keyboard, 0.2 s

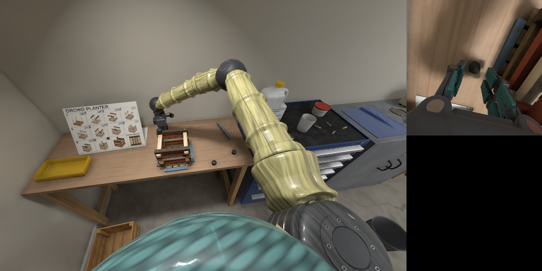R -269 721 723, 0 100 0, 20 0 -98, 43. Base. Head -27 46. Camera 782, 0 72 69, 100 0 0

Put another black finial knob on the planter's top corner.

> d1 f2
